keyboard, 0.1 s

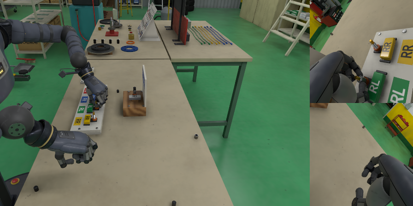R -196 497 473, 6 100 2, 87 -6 48, 15, tips 17 26 106, 17 68 108, 7 44 74, -10 40 66, -21 39 59. L -244 583 899, 4 100 -2, -79 5 61, 3, tips 17 -32 107, 18 -58 109, 6 -43 74, -10 -40 66, -21 -39 60. Base. Camera 621, 2 52 85, 100 -3 0

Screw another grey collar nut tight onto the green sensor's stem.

R> x1 L> e7 x3 thumb 0 -4 -2 index 1 3 -2 middle 0 0 -2 ring 0 0 -2 little 0 0 -2
